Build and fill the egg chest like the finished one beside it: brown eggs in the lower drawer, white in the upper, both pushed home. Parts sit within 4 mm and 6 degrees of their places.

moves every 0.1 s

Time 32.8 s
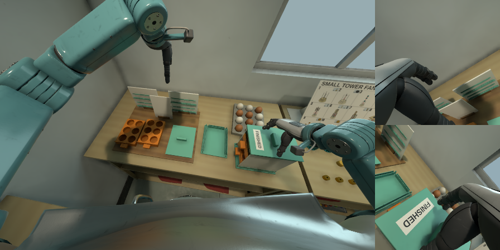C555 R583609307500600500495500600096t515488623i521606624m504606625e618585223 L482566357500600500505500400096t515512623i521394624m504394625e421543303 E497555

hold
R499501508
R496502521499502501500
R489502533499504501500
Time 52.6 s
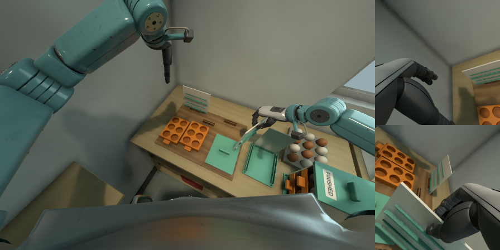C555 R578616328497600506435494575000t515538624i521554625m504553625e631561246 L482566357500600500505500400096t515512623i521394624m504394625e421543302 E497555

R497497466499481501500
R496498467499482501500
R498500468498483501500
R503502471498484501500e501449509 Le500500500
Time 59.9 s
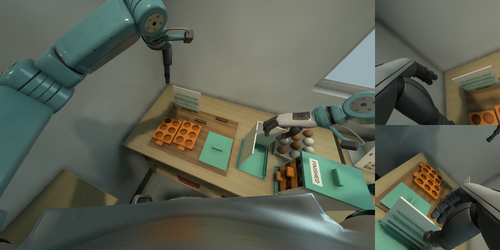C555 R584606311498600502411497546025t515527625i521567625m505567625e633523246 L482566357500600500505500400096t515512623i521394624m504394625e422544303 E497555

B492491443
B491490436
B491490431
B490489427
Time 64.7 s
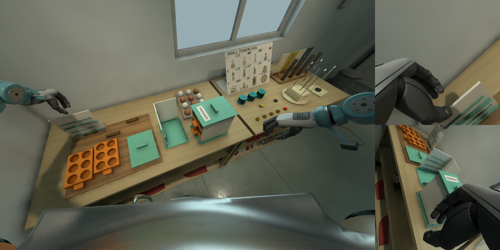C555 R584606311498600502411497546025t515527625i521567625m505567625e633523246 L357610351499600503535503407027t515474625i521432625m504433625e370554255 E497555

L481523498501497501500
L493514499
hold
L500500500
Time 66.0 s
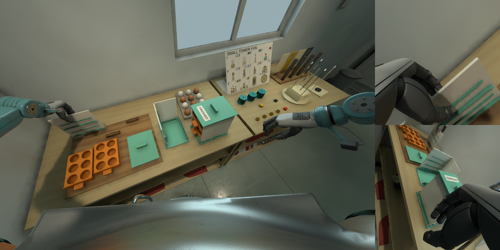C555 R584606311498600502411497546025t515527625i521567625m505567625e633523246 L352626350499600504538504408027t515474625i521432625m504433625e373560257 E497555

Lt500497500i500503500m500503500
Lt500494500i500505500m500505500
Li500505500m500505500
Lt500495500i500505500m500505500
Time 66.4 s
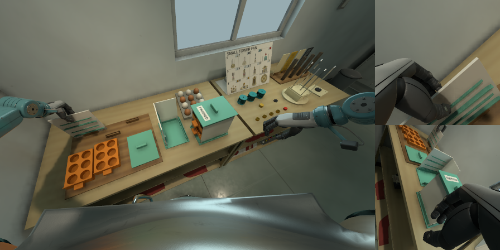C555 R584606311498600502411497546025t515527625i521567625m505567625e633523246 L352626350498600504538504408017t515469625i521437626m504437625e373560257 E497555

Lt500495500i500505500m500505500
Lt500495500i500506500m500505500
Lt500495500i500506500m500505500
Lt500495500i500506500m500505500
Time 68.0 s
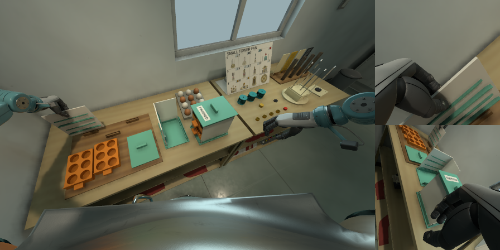C555 R584606311498600502411497546025t515527625i521567625m505567625e633523246 L352619350498600503538504408001t516461624i521446625m504446625e371557255 E497555

L506490501500504500500
L515481501500508500500
L528475502500513500500
L540474503500516500500
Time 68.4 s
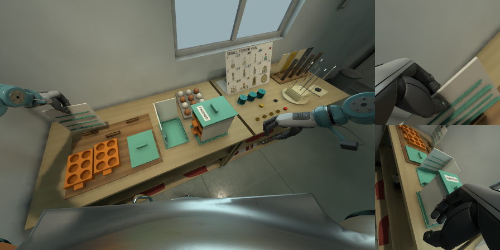C555 R584606311498600502411497546025t515527625i521567625m505567625e633523246 L360611351499600504524504403001t515461624i521446625m504446625e370555254 E497555

L548474504500517500500e497489499
L551475503500518500500
L553477503500518499500
L553478503500517499500
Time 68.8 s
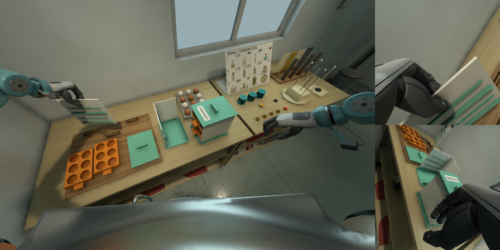C555 R584606311498600502411497546025t515527625i521567625m505567625e633523246 L382601352500600504499504400001t516461624i521446625m504446625e369551254 E497555

L554478502500517499500
L554479501500516500500
L554479501500516500500
L554478501499516499500
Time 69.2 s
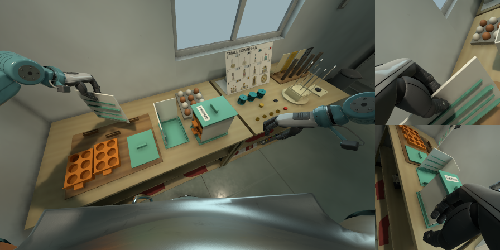C555 R584606311498600502411497546025t515527625i521567625m505567625e633523246 L402593352500600504478504403001t516461624i521446625m504446625e371552259 E497555

L553478500499516499500
L553479500500516500500
L554480499500515500500
L554480499500515499500e515496525
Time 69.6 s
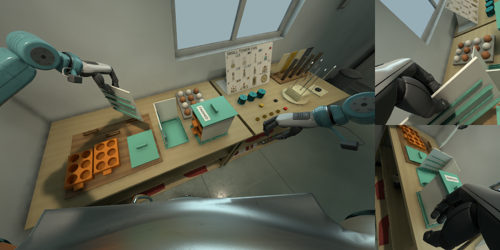C555 R584606311498600502411497546025t515527625i521567625m505567625e633523246 L428583352502600503454504411001t516461624i521446625m504446625e377552269 E497555

L553480499500515499500
L552481498500515500500
L551484498500514500500
L550487498500514499500
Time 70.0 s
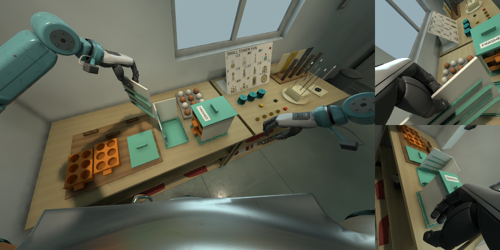C555 R584607311498600502411497546025t515527625i521567625m505567625e633523246 L450576351502600503436504423001t516461624i521446625m504446625e385551280 E497555

L549493498500514499500
L548500498501514500500
L544508498501513500500
L540515499500512499500
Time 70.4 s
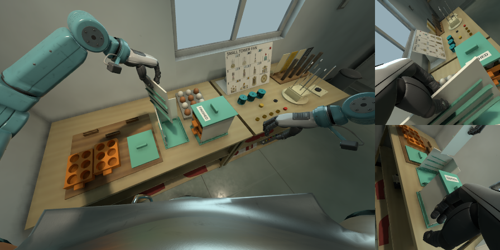C555 R584607311498600502411497546025t515527625i521567625m505567625e633523246 L469578350503600503422504438001t516461624i521446625m504446625e396552289 E497555

L536525500500511499500
L534534502500511500500e522513510
L531542503500511500500
L528546503500511500500
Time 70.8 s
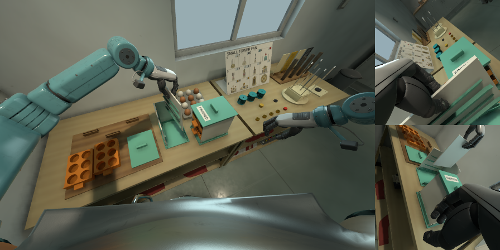C555 R584607311498600502411497546025t515527625i521567625m505567625e633523246 L484593351504600502413504451001t516461624i521446625m504446625e406558294 E497555

L526550503500510500500
L525549505500509500500
L520545509500509500500
L513537513501508499500
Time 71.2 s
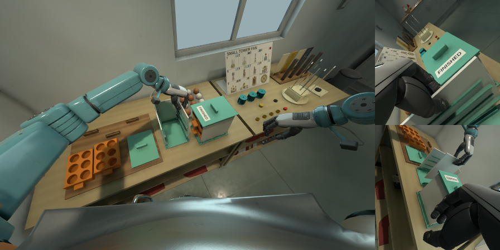C555 R584607311498600502411497546025t515527625i521567625m505567625e633523246 L493613354504600501407504464001t516461624i521446625m504446625e417567295 E497555

L505525515501505499500
L498515514
L495507511
L494504506
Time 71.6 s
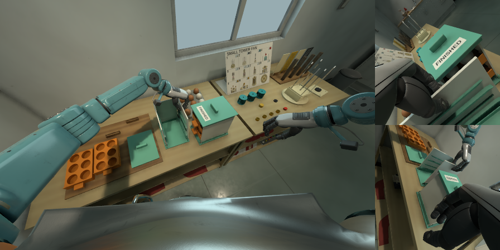C555 R584607311498600502411497546025t515527625i521567625m505567625e633523246 L493619359505600501406505467001t516461624i521446625m504446625e424569296 E497555

hold
hold
hold
L500500500500500501500
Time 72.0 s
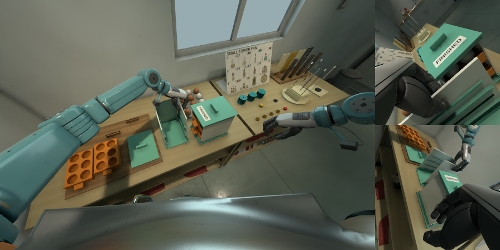C555 R584607311498600502411497546025t515527625i521567625m505567625e633523246 L492620360505600501406505467001t515461624i521446625m504446625e424569296 E497555

L500501501499499502500
L501502501499498502500
L501504501
L500505500
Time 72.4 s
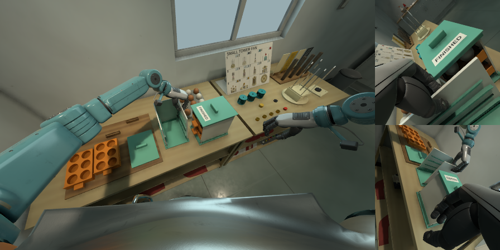C555 R584607311498600502411497546025t515527625i521567625m505567625e633523246 L492621360502600500406502465001t515461624i521446625m504446625e425569297 E497555

L500505500
L500505500
L500505500
L500505500
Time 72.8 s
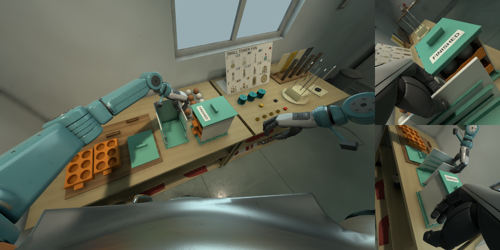C555 R584607311498600502411497546025t515527625i521567625m505567625e633523246 L492624360503600501406503465001t515461624i521446625m504446625e426570296 E497555

L500504500
L500504499
L500505500
L500505500
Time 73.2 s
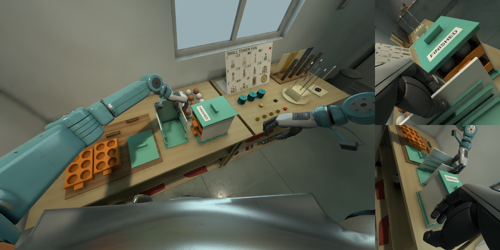C555 R584607311498600502411497546025t515527625i521567625m505567625e633523246 L492626360503600500406503465001t515461624i521446625m504446625e427571296 E497555

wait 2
Lt500492497i500505498m500502499
Lt500497499i500502499m500501499
Lt500501500i500499500m500499500
Lt500501500i500499500m500499500
L500499500t500502500i500498500m500498500
L500497500t500502500i500498500m500497500
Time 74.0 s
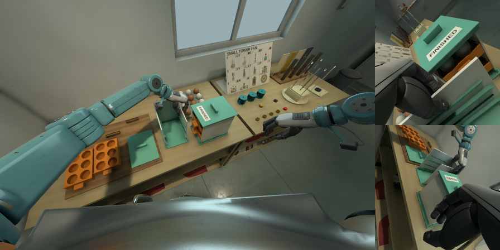C555 R584607311498600502411497546025t515527625i521567625m505567625e633523246 L492626360503600500406503465004t515463624i521444625m504444625e427571296 E497555

L500487500t500506500i500494500m500494500
L499476500t500509500i500490500m500490500
L497472499500498500500e488487504
L493475499499495500500e485488502
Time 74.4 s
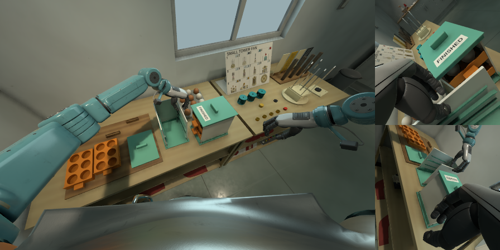C555 R584607311498600502411497546025t515527625i521567625m505567625e633523246 L492618360502600501407503464021t515471624i521435625m504435625e424568297 E497555

L483480497499490499500e475492496
L472486494499486499500
L459494490498484499500
L450500488498483499500
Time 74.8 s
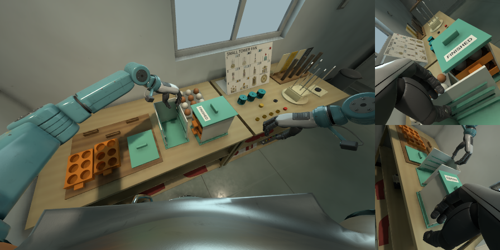C555 R584607311498600502411497546025t515527625i521567625m505567625e633523246 L480612357504600500415503448024t515473624i521433625m504433625e410566293 E497555

L445505488498482499500
L446508487498482499500
L449511487498483500500
L451513488498484500500
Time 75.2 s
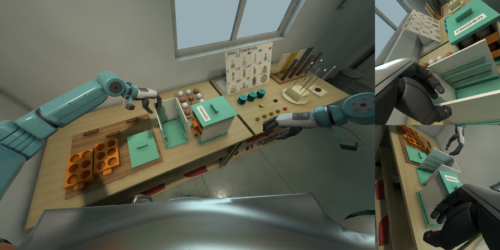C555 R584607311497600502411497546025t515527625i521567625m505567625e633523246 L460614353505600499429503429025t515473624i521433625m504433625e393567280 E497555

L450515488499483499500
L449517487499482499500e472496469
L448518487499482499500
L448519487499482499500
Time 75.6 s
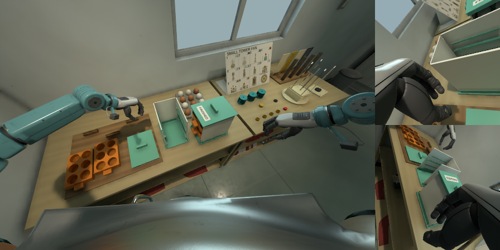C555 R584606311497600502411497546025t515527625i521567625m505567625e633523246 L436621347507600498453502412025t515473624i521433625m504433625e381566267 E497555

L449519486499482499500
L449519486499482499500
L449519486499481499500
L448519486499481499500
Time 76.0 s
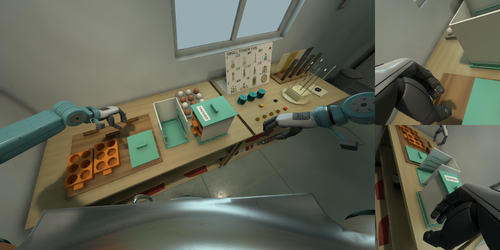C555 R584606311498600502411497546025t515527625i521567625m505567625e633523246 L414629341509600499478501402025t515473624i521433625m504433625e373564255 E497555

L449519485499481499500
L449519484499481499500
L450518485499482499500
L452517485500483499500
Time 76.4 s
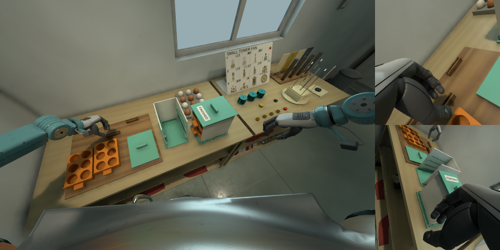C555 R584606311498600502411497546025t515527625i521567625m505567625e633523246 L393637335511599501506500400025t515473624i521433625m504433625e370561246 E497555

L461514488500485499500
L471510491500489500500
L485505496500494500500
hold
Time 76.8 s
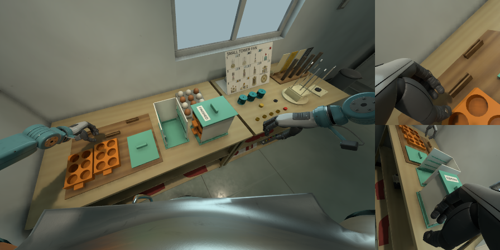C555 R584606311498600502411497546025t515527625i521567625m505567625e633523246 L380642331512599503522500402025t515473624i521433625m504433625e369560242 E497555

L500500500
hold
hold
B497497505
B490489519
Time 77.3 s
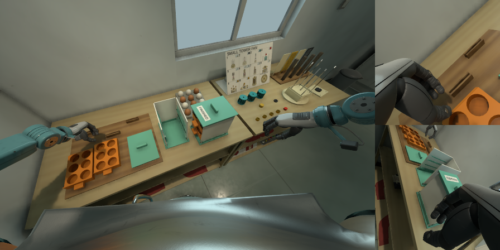C555 R584606311498600502411497546025t515527625i521567625m505567625e634523245 L380642331512599503522500403025t515473624i521433625m504433625e369560242 E497555

B482479536
B477473547
B477474546
B483480535
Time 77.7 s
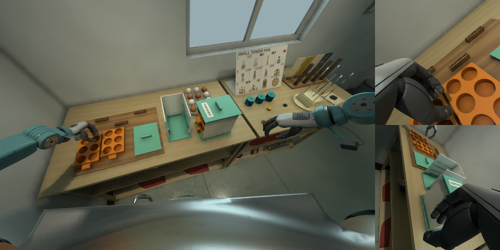C555 R584606311497600502411497546025t515527625i521567625m505567625e633523246 L380641331512599503522500403025t515473624i521433625m504433625e368560243 E497555

B492491516
hold
hold
hold
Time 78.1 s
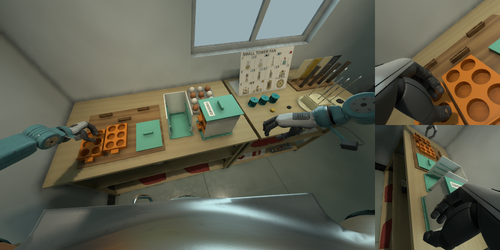C555 R584606311498600502411497546025t515527625i521567625m505567625e634523245 L380642331512599503522500403025t515473624i521433625m504433625e369560242 E497555

hold
hold
hold
hold
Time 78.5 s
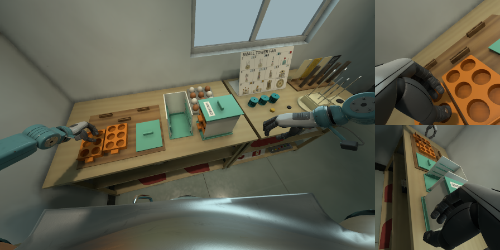C555 R584606311498600502411497546025t515527625i521567625m505567625e633523246 L380642331512599503522500403025t515473624i521433625m504433625e369560242 E497555

L494507502
L489515504t500503500i500497500m500497500
L484521506t500509500i500491500m500492500
L482523506t500514500i500486500m500487500
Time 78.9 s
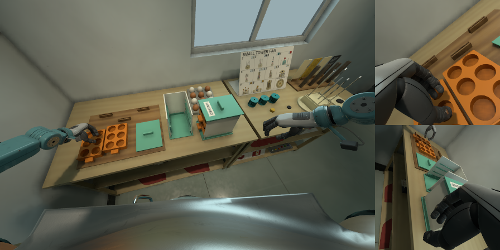C555 R584606311498600502411497546025t515527625i521567625m505567625e633523246 L376647332512599502522500402031t515476624i521430625m504430625e370563245 E497555

L484521505t500517500i500484500m500484500
L487516505t500518500i500483500m500483500
L493508503t500515500i500486500m500486500
L497503501
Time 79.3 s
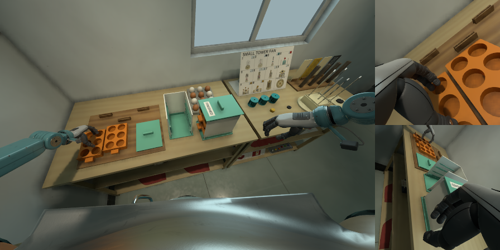C555 R584606311498600502411497546025t515527625i521567625m505567625e633523246 L371654334512599503522500402072t515496625i521409625m504410625e373568248 E497555

hold
hold
hold
L500509500
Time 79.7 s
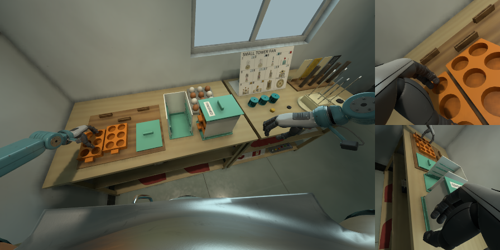C555 R584606311498600502411497546025t515527625i521567625m505567625e633523246 L370654334512599503522500403080t515501624i521406625m504406625e373568249 E497555

L500518500
L499521500
L499518500
L500511500
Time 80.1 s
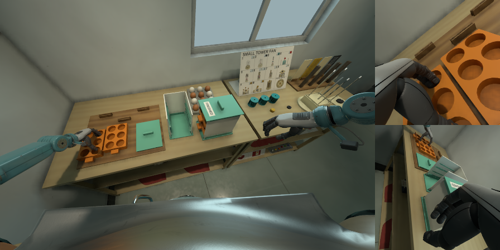C555 R584606311498600502411497546025t515527625i521567625m505567625e633523246 L370662334512599503522500402080t515501624i521406625m504406625e376572251 E497555

hold
hold
Lt500497500i500503500m500503500
Lt500495500i500505500m500505500
Lt500495500i500505500m500505500
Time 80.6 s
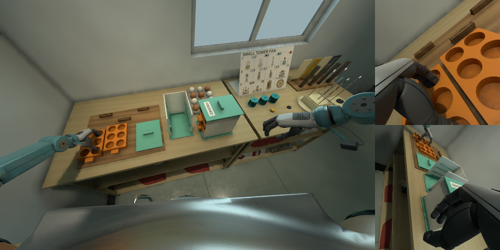C555 R584606311498600502411497546025t515527625i521567625m505567625e633523246 L370663334512599503522500402075t515498624i521409625m504408625e376573251 E497555

Lt500495500i500505500m500505500
Lt500495500i500505500m500505500
Lt499500500i500505500m500505500
Lt500501500i500505500m500505500
